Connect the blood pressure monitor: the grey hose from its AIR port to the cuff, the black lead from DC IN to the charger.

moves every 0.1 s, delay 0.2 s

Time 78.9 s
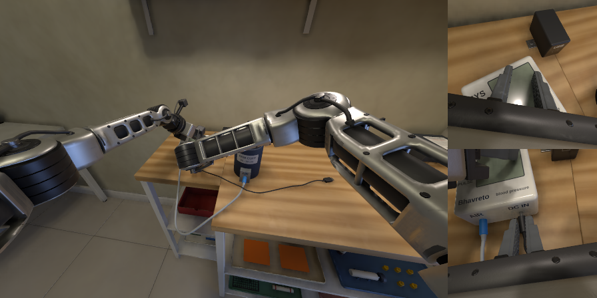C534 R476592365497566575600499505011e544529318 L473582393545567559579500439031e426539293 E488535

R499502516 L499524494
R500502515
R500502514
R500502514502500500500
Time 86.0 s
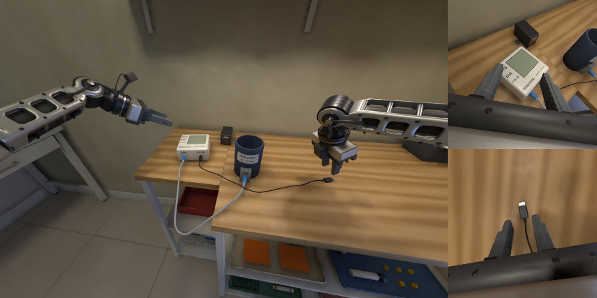C535 R586584342538592508520500402030e615525285 L449557376569556546556500417060e400535279 E488535

R507519500
R507520500
R506519501500501499500
R504516501
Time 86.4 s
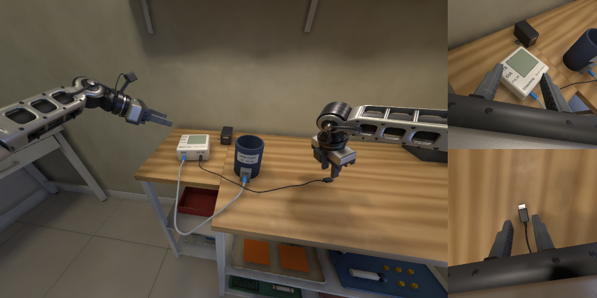C535 R588589342538592508520500402030e615527285 L449557376569556546556500417060e400535279 E488535

R502513500500500500500
R501509500
R501506500
hold
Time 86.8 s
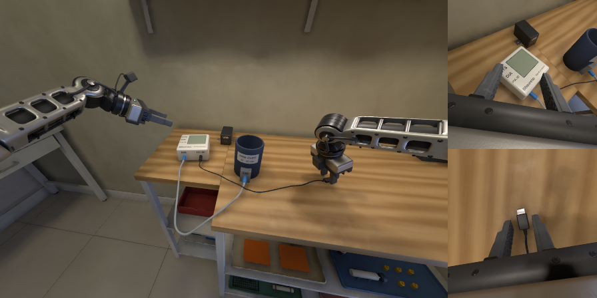C535 R590597342538592508520500402030e615529285 L449557376569556546556500417060e400535279 E488535

hold
R500500500500500500469
hold
hold
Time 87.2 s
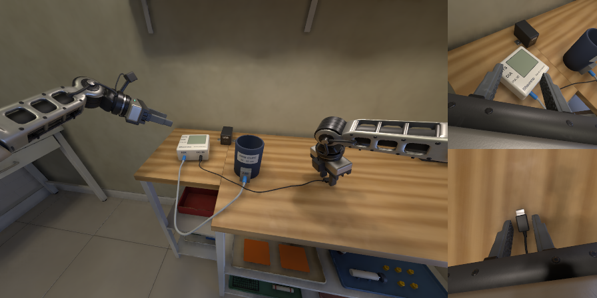C535 R590598342538592508520500402028e615529285 L449557376569556546556500417060e400535279 E488535

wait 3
R499495500
R497490499
R495483497
R492477494500499500500
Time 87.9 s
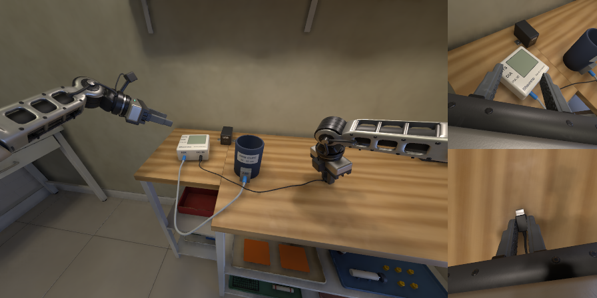C535 R590596342538592508520500402016e615528285 L449557376569556546556500417060e400535279 E488535

R485474490500496500500
R478475485500493499500
R470476481500491499500
R465477478500489499500e495488505
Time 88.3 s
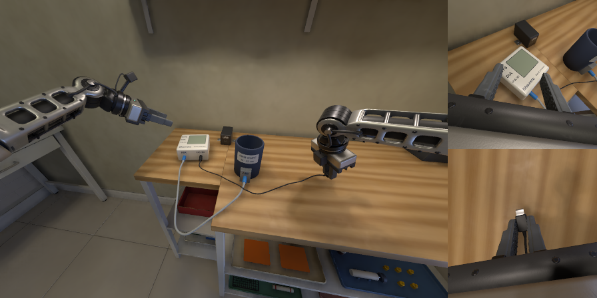C535 R585587339538592510524500403016e615526284 L449557376569556546556500417060e400535279 E488535

R465479477500489499500
R468482479500489499500
R476487485499492500500
R485492490499495500500
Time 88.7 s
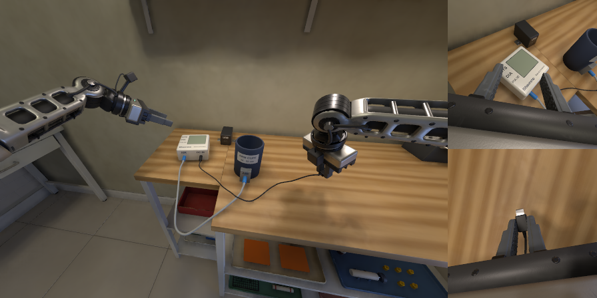C535 R573578331538591516537500407016e614523286 L449557376569556546556500417060e400535279 E488535

R493496495
hold
hold
hold
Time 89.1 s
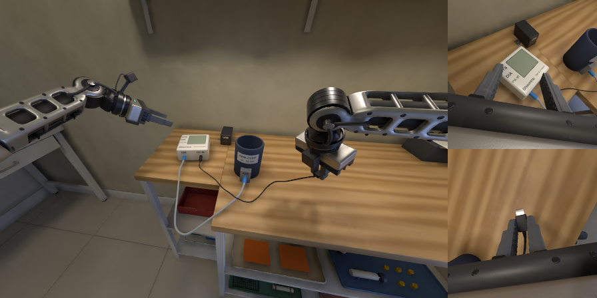C535 R565574326537591518545500411016e612521288 L449557376569556546556500417060e400535279 E488535

B500500505
B500500518
R499500501 L499500500 B500500534
B500500541
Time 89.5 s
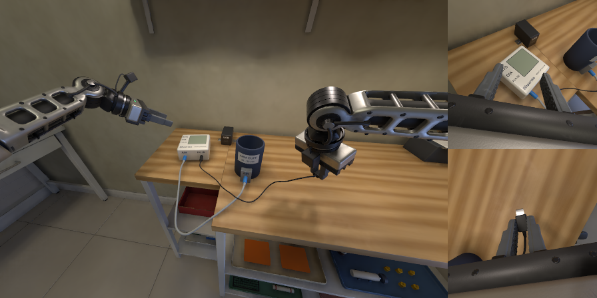C535 R565574326536591518545500411016e611521288 L449557376569556546556500417060e400535279 E488535

B500500535
B500500518
R502500499 L502500500
hold
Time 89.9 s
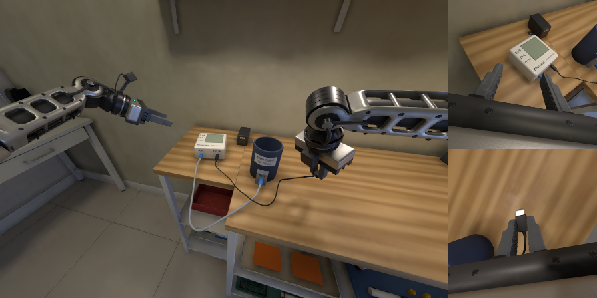C535 R565574326537591518545500411016e612521287 L449557376569556546556500417060e401535280 E488535

R500500500
hold
hold
hold
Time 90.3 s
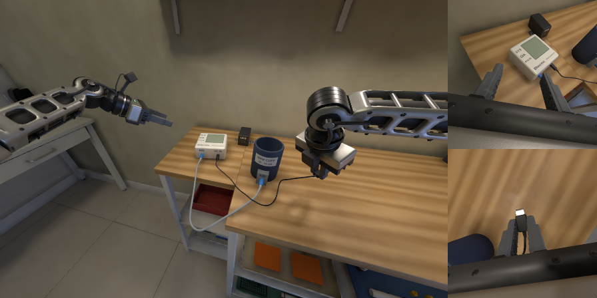C535 R565574326537591518545500411016e612521288 L449557376569556546556500417060e400535279 E488535

R492499499500497500500
R482497498500493500500
R468494496500488500500
R456492495500483500500
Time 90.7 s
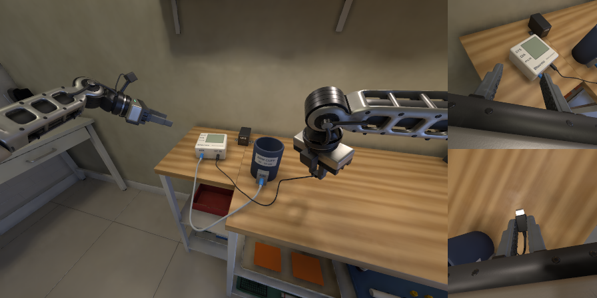C535 R562573326536591520549500413016e610520290 L449557376569556546556500417060e400535279 E488535

R447491495500480500500
R445491497500479501500e464483525
R447492503500479501500e463484522
R450492512500480501500
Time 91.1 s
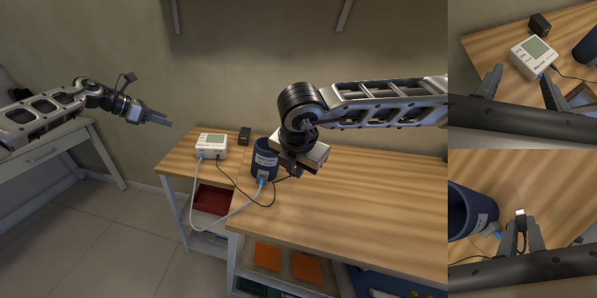C535 R541570324529591529571500429016e596514301 L449557376569556546556500417060e400535279 E488535

R453493522500480500500
R457494531500480500500
R464496539500482501500
R471499544500484501500
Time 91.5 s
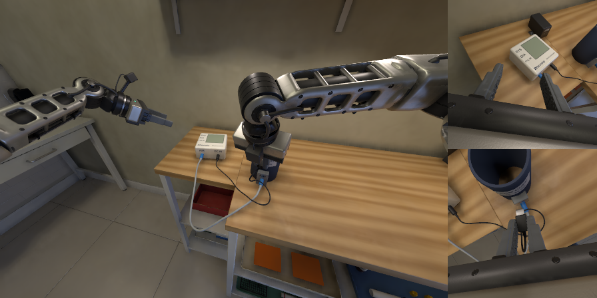C535 R521567332520591536588499453016e582511308 L449557376569556546556500417060e400535279 E488535

R482502548501488500500
R491504551501491500500e489505505
R502507553501495501500
R509509555501497501500
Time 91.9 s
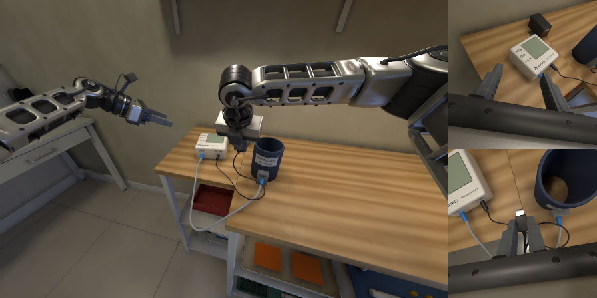C535 R512567349513592538595499469016e575513311 L449557376569556546556500417060e400535279 E488535

R512511555
R512512554501499500500
R512518547
R512525539501499500500
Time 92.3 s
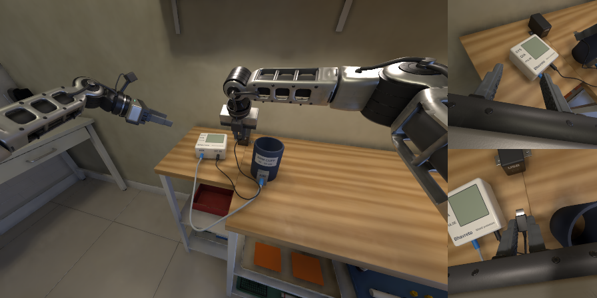C535 R515572374510592539596500474016e570518314 L449557376569556546556500417060e400535279 E488535

R510532528
R508535519
R505532512
R504525507
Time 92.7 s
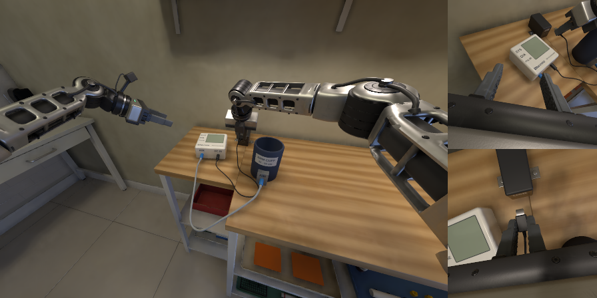C535 R518582386510592539597501475016e566524316 L449557376569556546556500417060e400535279 E488535

R502517503
R501511501
hold
hold
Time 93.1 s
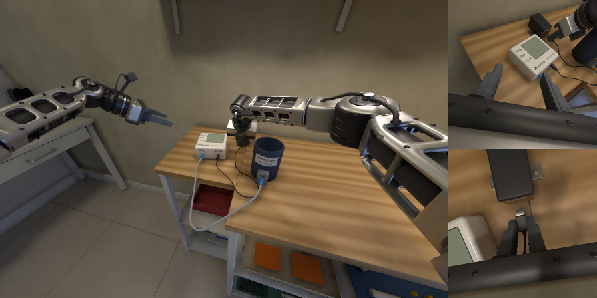C535 R519592389510591539597501475016e564530317 L449557376569556546556500417060e400535279 E488535

R501500500
hold
hold
R500500500
hold
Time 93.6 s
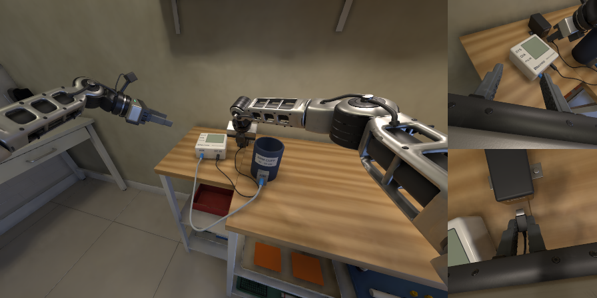C535 R519593389510591539597501475016e564531317 L449557376569556546556500417060e400535279 E488535

R500500501500500499500
R500500502
R500500502
R501500502500501500500
R501500503
R501500504
